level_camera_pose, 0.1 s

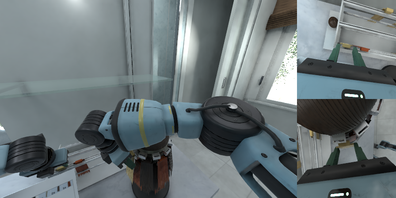R -77 353 279, 32 91 26, 63 0 -77, 45. L -386 417 299, -24 87 44, 88 1 47, 39. Base. Camera 597, 0 34 94, 100 0 0
R481588320532591526563500423045 L403604325476587544588501547039 B500500500

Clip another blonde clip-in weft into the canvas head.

R482588320532591526564500423034 L403605325476586544589501546039
